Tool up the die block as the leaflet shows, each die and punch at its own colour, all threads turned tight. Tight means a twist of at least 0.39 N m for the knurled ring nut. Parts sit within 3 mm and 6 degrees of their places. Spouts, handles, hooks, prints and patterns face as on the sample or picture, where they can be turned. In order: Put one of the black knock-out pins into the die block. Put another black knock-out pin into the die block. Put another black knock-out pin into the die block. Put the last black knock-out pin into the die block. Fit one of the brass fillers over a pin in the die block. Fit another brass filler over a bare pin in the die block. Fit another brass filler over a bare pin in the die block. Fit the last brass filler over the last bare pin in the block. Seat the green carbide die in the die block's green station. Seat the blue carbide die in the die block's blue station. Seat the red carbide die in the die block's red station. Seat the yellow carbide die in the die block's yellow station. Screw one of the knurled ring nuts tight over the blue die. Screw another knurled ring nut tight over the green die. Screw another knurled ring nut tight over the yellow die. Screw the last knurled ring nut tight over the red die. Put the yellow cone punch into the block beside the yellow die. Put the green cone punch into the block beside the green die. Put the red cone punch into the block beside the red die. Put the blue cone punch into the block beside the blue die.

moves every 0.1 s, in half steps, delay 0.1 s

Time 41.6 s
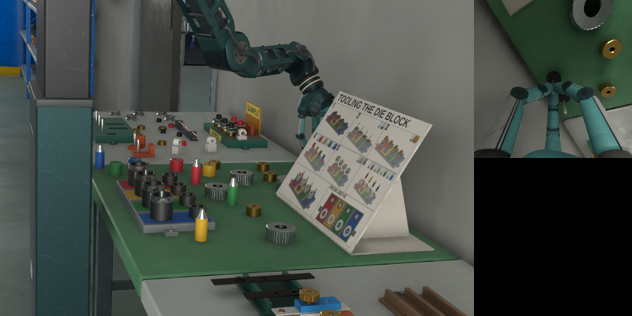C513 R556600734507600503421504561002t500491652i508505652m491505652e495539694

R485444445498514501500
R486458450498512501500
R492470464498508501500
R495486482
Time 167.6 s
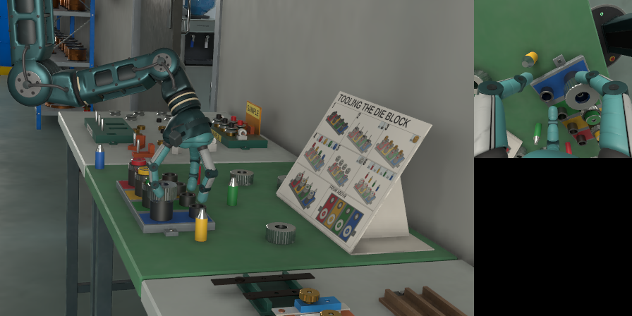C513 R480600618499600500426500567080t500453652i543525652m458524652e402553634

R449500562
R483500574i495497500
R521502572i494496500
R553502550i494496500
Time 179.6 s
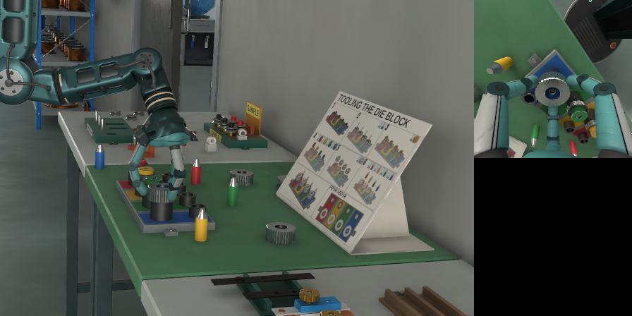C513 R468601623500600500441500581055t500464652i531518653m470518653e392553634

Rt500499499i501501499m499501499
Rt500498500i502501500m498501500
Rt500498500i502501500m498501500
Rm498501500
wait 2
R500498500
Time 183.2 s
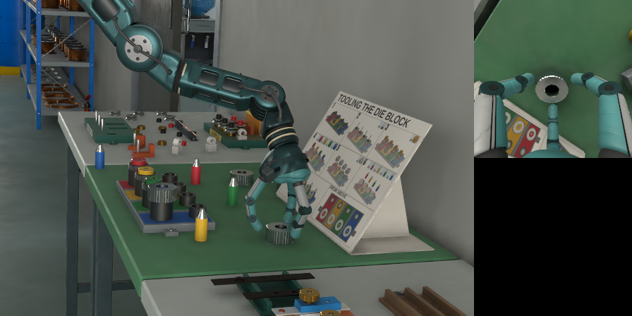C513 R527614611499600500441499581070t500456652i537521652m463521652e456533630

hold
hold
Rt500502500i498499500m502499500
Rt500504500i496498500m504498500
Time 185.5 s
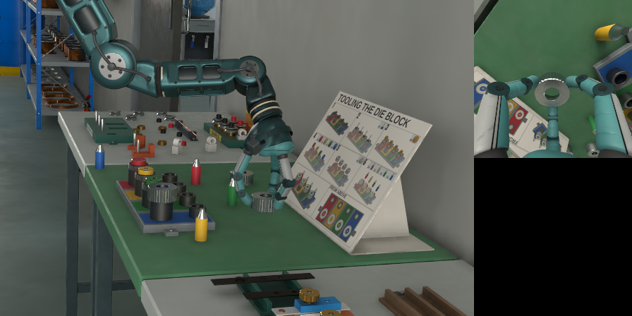C513 R517600618500600499437501577052t500465652i529517652m470517652e442542633

R418456547500490500500
R415462544499492502500
R413468544501492503500
R407478542502490501500
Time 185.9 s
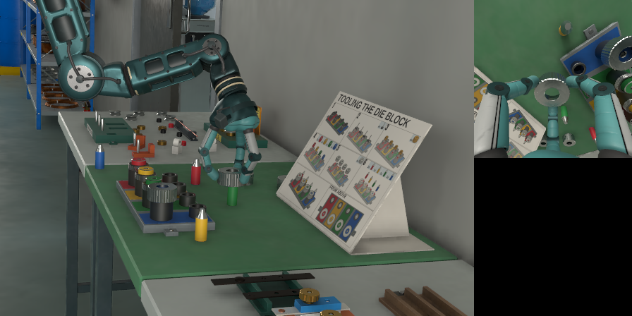C513 R500592628500600499432501573052t500465652i529517652m470517652e425549636

R405486541502490501500
R404492539499490502500
R405494535499490502500
R404500532502490501500
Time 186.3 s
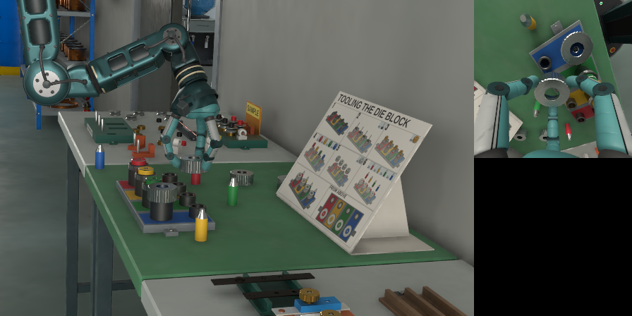C513 R480589636500600499426501568052t500465652i529517652m470517652e408553636

R408508532504490501500
R430512522
R458514512501496503500
R483516507
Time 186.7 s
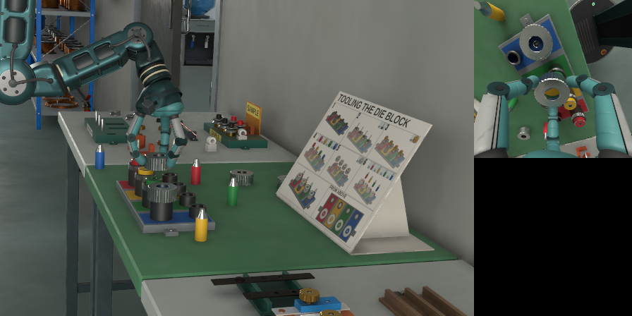C513 R463591642500600500423500563052t500465652i529517652m470517652e391553632

R494518505
R499512502
hold
hold
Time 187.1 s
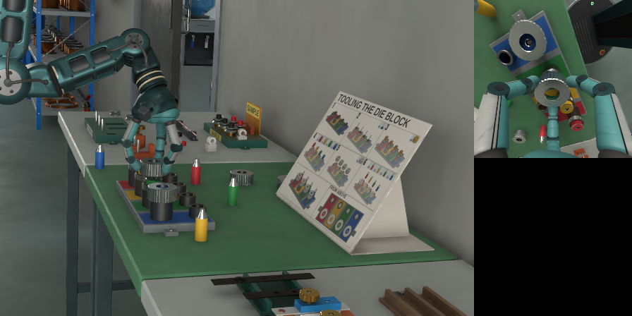C513 R461594642499600500422499563052t500465652i529517652m470517652e388553630

hold
hold
R500502500
R500508500
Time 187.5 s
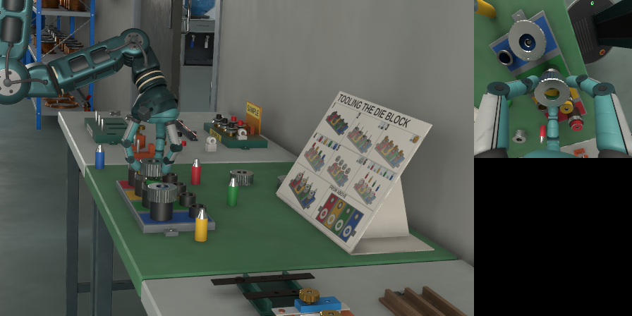C513 R461594642499600500422499563052t500465652i529517652m470517652e388553630

R500512500
R500510500
R498510499
R500510500
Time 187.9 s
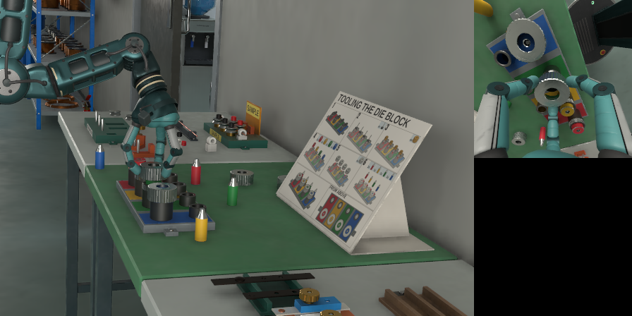C513 R461596642499600500422499563052t500465652i529517652m470517652e388553630

R500510500
R500510500
R498512499
R500510500
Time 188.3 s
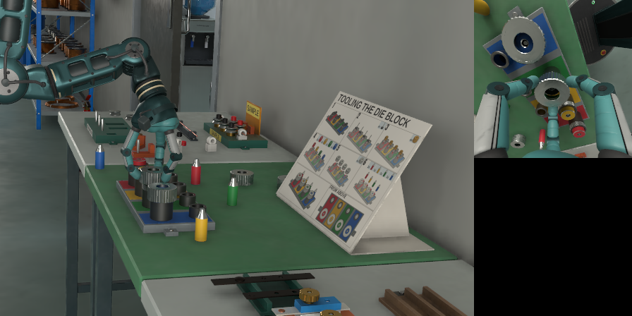C513 R461599642499600500422499563052t500465652i529517652m470517652e387552630

R500510500
R500510500
R500510500
R500498500
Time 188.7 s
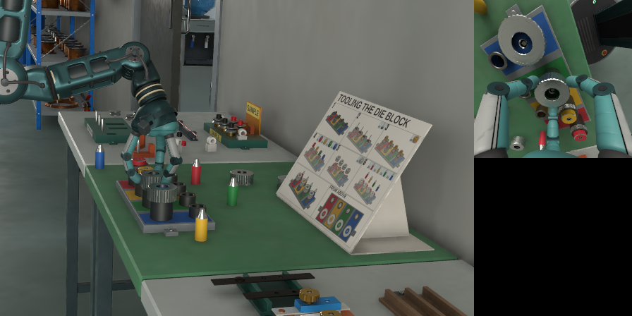C513 R461601642499600500422499563052t500465652i529516652m470517652e387552630

hold
hold
hold
hold
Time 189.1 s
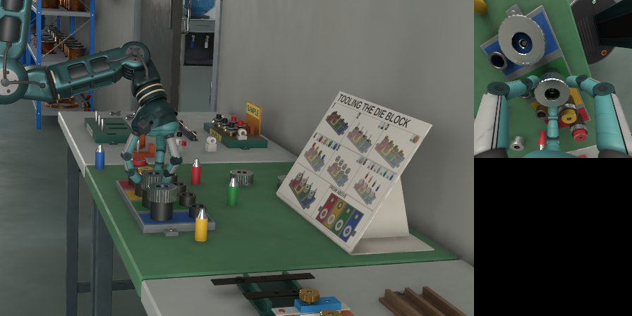C513 R461600642499600500422499563052t500465652i529516652m470517652e387552630

hold
R498500499t500513496i484492494m517490494
Rt500504499i494497499m506496499
R500498500498500499500t500499500i501500500m499500500
R503496497499502497500t500499500
R522496476t500499500i501501500m499501500
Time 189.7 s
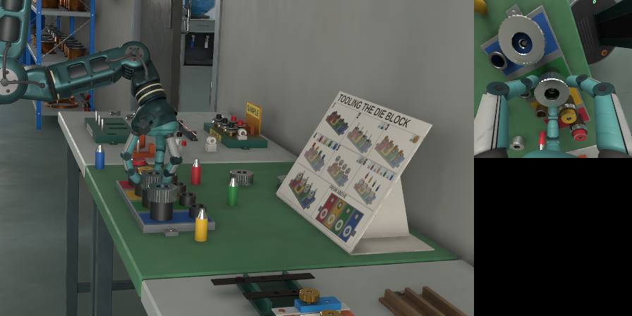C513 R461600642499600500422500563054t500464652i529517652m469518653e387552630

R547498456t500498500i501501500m499501500
R568498471t500494500i505503500m498501499
R568500498t500490500i510506499m497502498
R518500516i509505499m495503499
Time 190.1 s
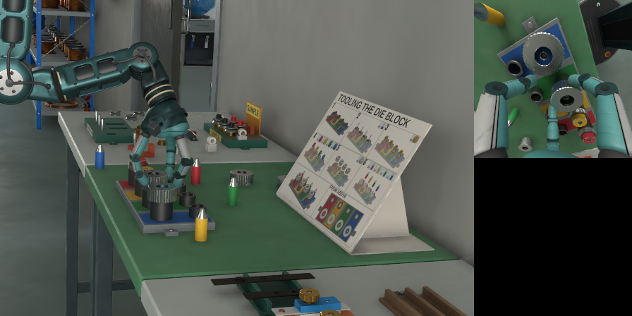C513 R469600637500600500423500564064t500461652i534520653m464521653e392553633

R462500526i506503499m496502500
R443500547
R460498567
R498500573i497498500
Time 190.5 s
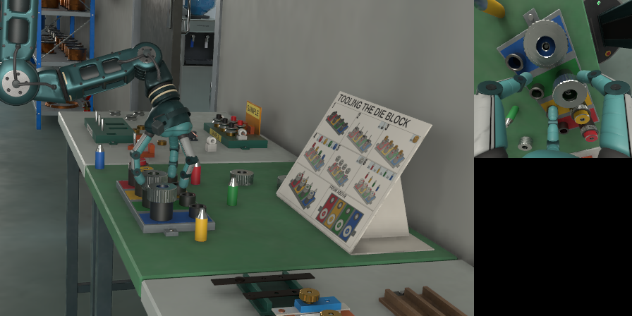C513 R467600642500600500422501563082t500453652i547527652m459524652e392553632

R534502565i496498500
R561502538i495497500
R573500508i493496500
R567500469i491495500
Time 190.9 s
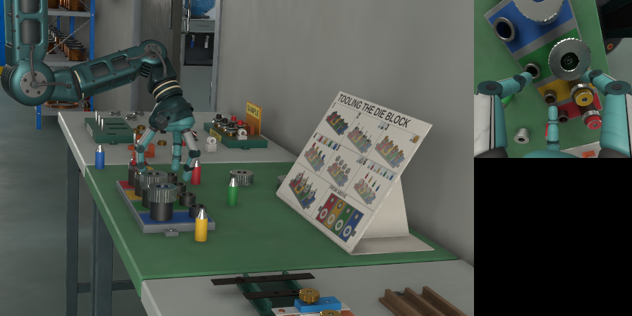C513 R471600655500600500423500564083t500453652i548527652m459524652e400553635

R550502436i493496500
R515502421i498499501
R481502422i502501501
R446504445i505503501
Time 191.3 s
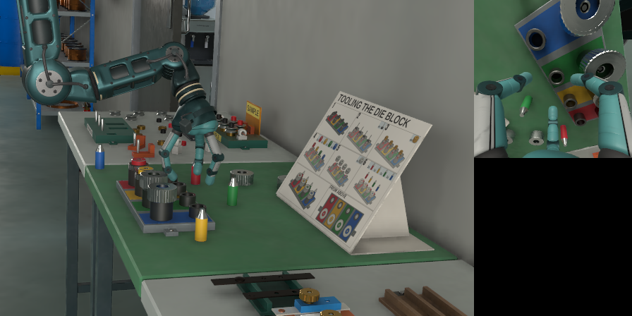C513 R482600646500600500423500564073t500453652i535520651m459524652e406553637

R426504475i507504501
R421504511i510506502
R431504545i512507502
R462504574i505503500
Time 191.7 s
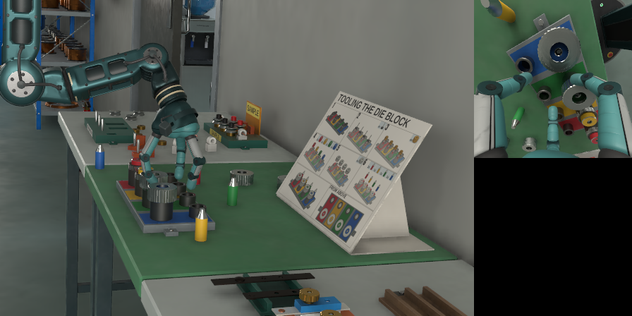C513 R470600638500600499422501563078t500453652i541523653m459524652e394553633

R499504577
R538502560i498499500
R562502536i497498500
R571500501i494496500
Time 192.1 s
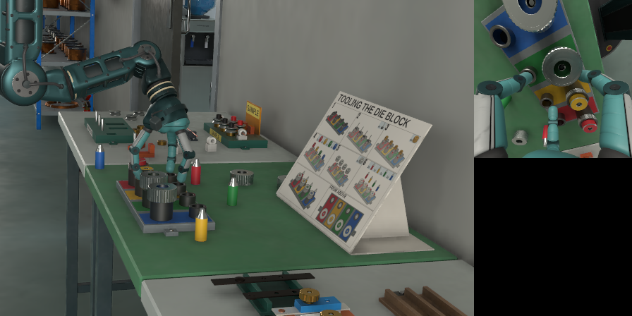C513 R468600653501600499423501563083t500453652i548528653m459524652e397553633

R567498469i490494500
R544500434i492495499
R516504417i499499500
R477504421i503502500
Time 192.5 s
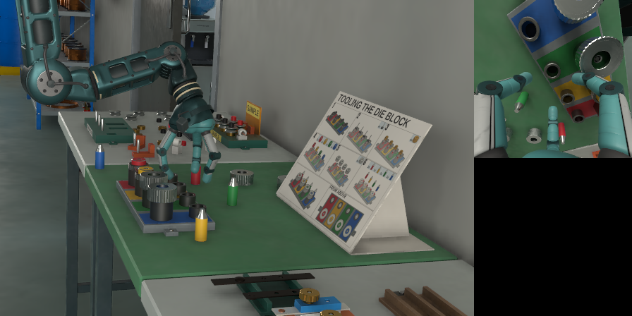C513 R481600651500600500424500564074t500453652i536521652m459524652e407553638

R445504443i506503501
R426504477i508505501
R419504510i511506501
R434504549i511506501
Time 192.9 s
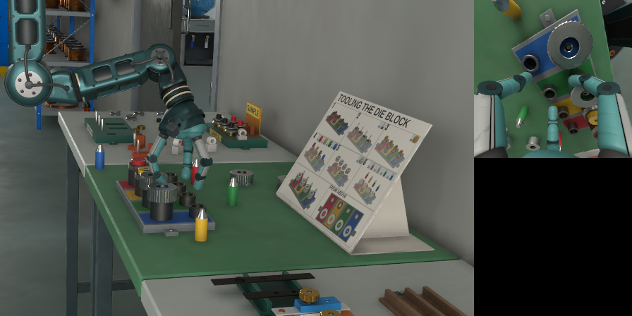C513 R474600638501600499423501563073t500453652i534520652m459524652e397553634

R464502575i504502501
R504502575i500500501
R526502558i498499500
R497502524i495497499
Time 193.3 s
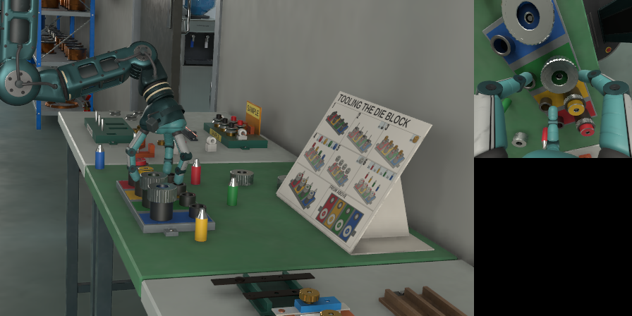C513 R466600650501600499423501563083t500453652i547527653m459524652e394553632

R457500489i494496499
R455500442i496498500
R487498416
R521498435
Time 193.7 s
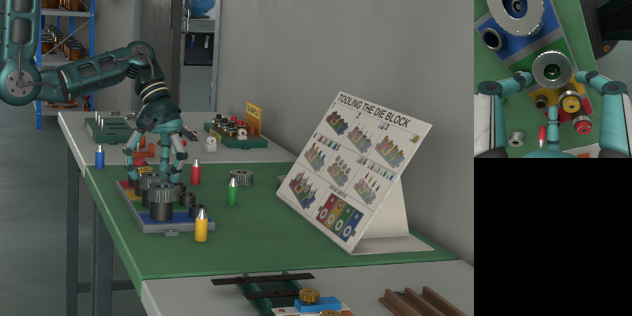C513 R462601649501600500423501563079t500453652i542524652m459524652e391553630

R538500479
R523502526
R500502554
R506500567
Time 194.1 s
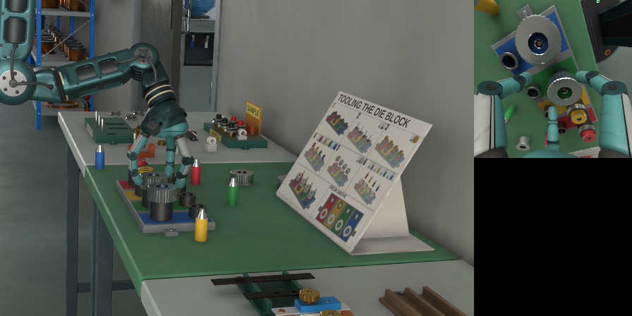C513 R467601643500600500423500564081t500453652i545526653m459524652e391553632

R522500562i492496499
R497500535i491495499
R463500499i489494499
R461500446i495497500
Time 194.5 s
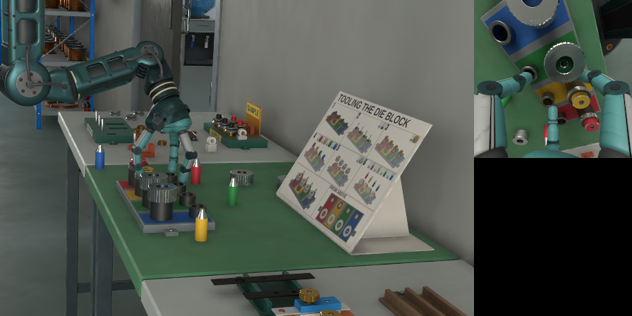C513 R467601654501600500423501564080t500453652i543525652m459524652e396553633

R489498417i501500500
R519498435
R534500479
R521502526
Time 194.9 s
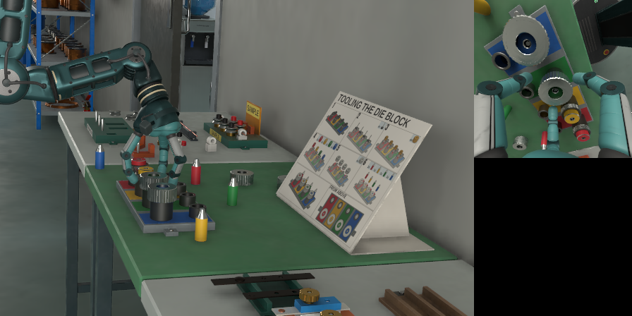C513 R464600641501600500423500564077t500453652i540523652m459524652e389553631

R501502555
R510500568i496498500
R528500563i493496501
R528500543i491495501
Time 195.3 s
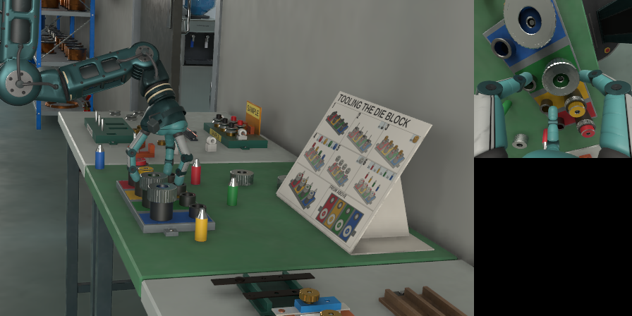C513 R466601649500600499423500563083t500453652i548528652m459524652e394553632

Ri489494500
Ri491495500
R503500499i492495499
hold
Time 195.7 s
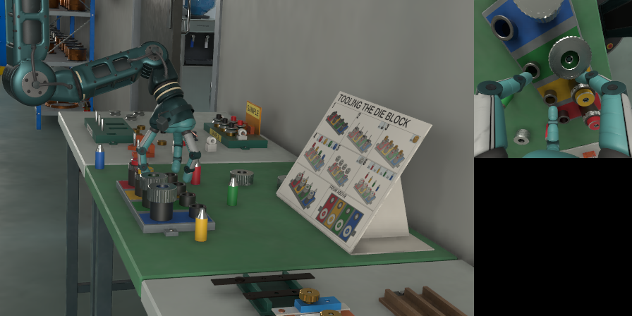C513 R470601655500600500423500564079t500453652i542524653m459524652e399553634

R497500497
R471500491
R448500479i497498500
R457500444i501500500
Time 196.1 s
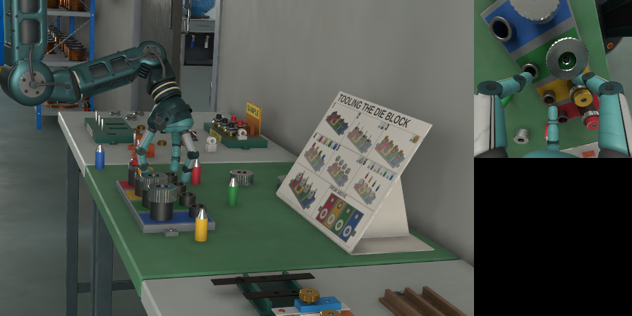C513 R468601654501600500423500564074t500453652i536521652m459524652e397553633

R489498417i504502500
R520500435i505503500
R536500480
R521502528
